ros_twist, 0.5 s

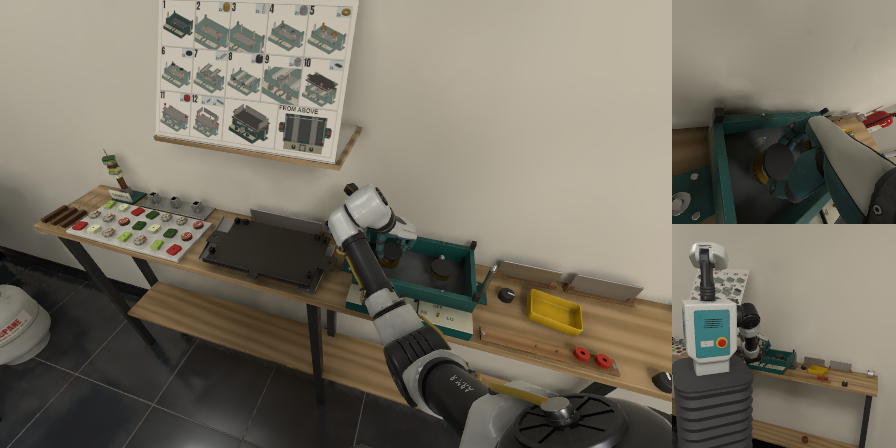R 496 -441 91, 0 0 -100, 1 -100 0, 51, tips 15 12 124, 24 78 125, 6 78 125, -10 43 56, -22 42 51. Base. Head -28 40. Camera 75 -43 662, 67 -36 -65, -47 -88 1

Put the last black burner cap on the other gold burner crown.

twist: {linear: {x: 0.002, y: 0.004, z: -0.007}, angular: {x: 0.00, y: 0.01, z: -0.01}}
gripper: {position: 0.036}
thumb: {thumb_x: 0.000, thumb_y: 0.000, thumb_z: 0.000}
index: {index_x: 0.000, index_y: 0.000, index_z: 0.000}
middle: {middle_x: 0.000, middle_y: 0.000, middle_z: 0.000}
ring: {ring_x: 0.000, ring_y: 0.000, ring_z: 0.000}
little: {little_x: 0.000, little_y: 0.000, little_z: 0.000}
cmd_vel: {linear: {x: 0.000, y: 0.000}, angular: {z: 0.000}}
head: {pan: 0.00, tilt: 0.00}
